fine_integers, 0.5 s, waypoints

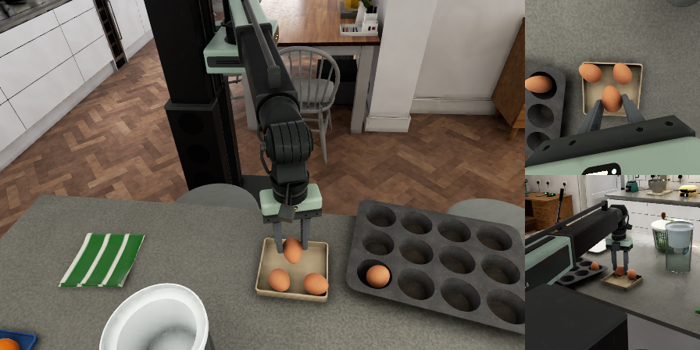R 301 -837 994, 2 -3 -100, -97 -26 -1, 41. Camera 347 -1276 1571, -16 74 -65, 99 16 -7
30095,-83689,99415,24803,-19008,496,4144

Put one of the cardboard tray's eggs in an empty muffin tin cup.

30087,-83714,101094,24805,-19010,478,3845
